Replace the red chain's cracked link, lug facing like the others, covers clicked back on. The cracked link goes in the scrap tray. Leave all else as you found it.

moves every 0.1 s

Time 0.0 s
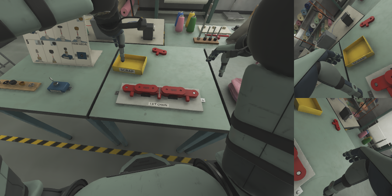C555 R572572341500600500484500599080t513490603i518589604m503590605r489590602e535507271 L478559345500600499514499401081t513510603i518411604m503411605r489410602e446507261

R500499499 L499499499
B500501496
B499503486
B498507471
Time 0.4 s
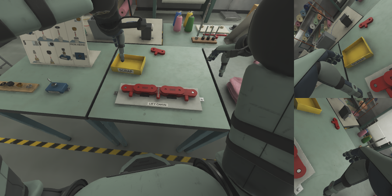C555 R572572341500600500484500599080t513490603i518589604m503590605r489590602e535507271 L478559345500600499514499401081t513510603i518411604m503411605r489410602e445507261

R499499498 B497510456
B497513444
B497515435
L500500499 B497517428
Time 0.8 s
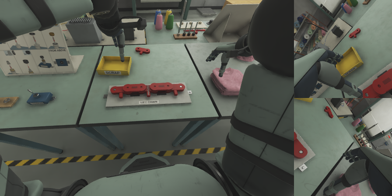C555 R572572341500600500484500599080t513490603i518589604m503590605r489590602e534507273 L478559345500600499514499401081t513510603i518411604m503411605r489410602e445507260

B496517424
B496517424
B497517427
B497515434
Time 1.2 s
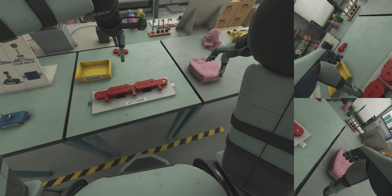C555 R572572341500600500484500599080t513490603i518589604m503590605r489590602e534507273 L478559345500600499514499401081t513510603i518411604m503411605r489410602e445507261

B497513442
B497510453
B498508466
B499504482
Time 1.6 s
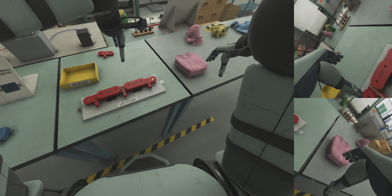C555 R572572341500600500484500599080t513490603i518589604m503590605r489590602e535507272 L478559345500600499514499401081t513510603i518411604m503411605r489410602e446507262

hold
hold
hold
hold
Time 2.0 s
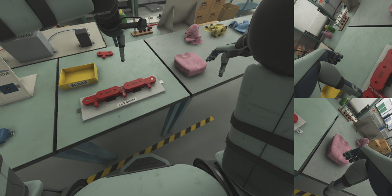C555 R572572341500600500484500599080t513490603i518589604m503590605r489590602e535507271 L478560345500600499514499401081t513510603i518411604m503411605r489410602e446507261

hold
hold
Li501500500r500507501
Lm501500500r500532497
Li502500500m502500500r501553476
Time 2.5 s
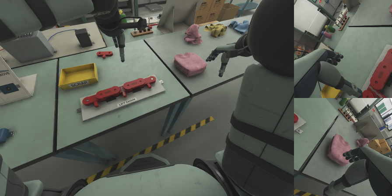C555 R572572341500600500484500599080t513490603i518589604m503590605r489590602e535507271 L478559345500600499514499401081t513510603i518411604m503411605r489420603e446507261

Lr502548460
Lr502526458
Lr501506474
Lr501499490
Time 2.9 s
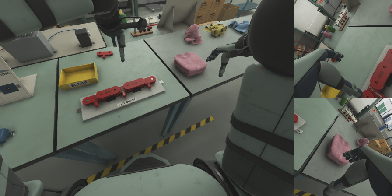C555 R572572341500600500484500599080t513490603i518589604m503590605r489590602e535507271 L478559345500600499514499401081t513510603i520411604m505411605r492467560e446507261

Lr500500496
Lr500500498
Ri501500500r500493501
Rm501500500r500468497
Ri502500500m502500500r501447476
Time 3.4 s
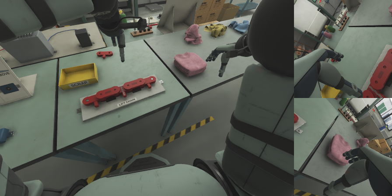C555 R572572341500600500484500599080t513490603i518589604m503590605r489580603e535507271 L478559345500600499514499401081t513511603i520411604m505411605r492466556e446507261

Rr502453458
Rr502474460
hold
hold
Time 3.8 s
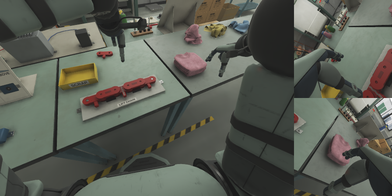C555 R572572341500600500484500599080t513490603i520589604m505590605r492533561e535507271 L478559345500600499514499401081t513511603i520411604m505411605r492466556e446507261

Rr500500495
R490500500500497500500t500503501i500494501m500497500 L494505495500498500500t500499500i500502501
R473501502500492500500t500507501i500492501m500493500 L485514489500495500500t500493502i500505502m500504501r500500499
R456502504500487500500t500510501m500490500e487502494 L475523484501492500500t500499500i500502501m500501500r500500499
